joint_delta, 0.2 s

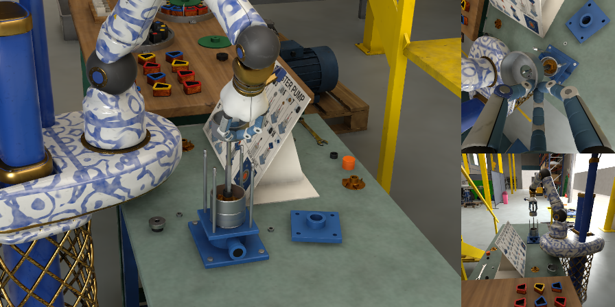R joints 56 23 -28 97 20 92 15, 184 -331 294, 13 47 -87, -22 -84 -49, 2, tips 0 -12 147, 5 5 145, -6 5 145. Torso joints 570. Base. Camera -505 -1480 958, 45 76 -47, 87 -50 2

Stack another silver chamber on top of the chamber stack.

R496507501508495486497498t500512494i490492493m510493494 B500500500
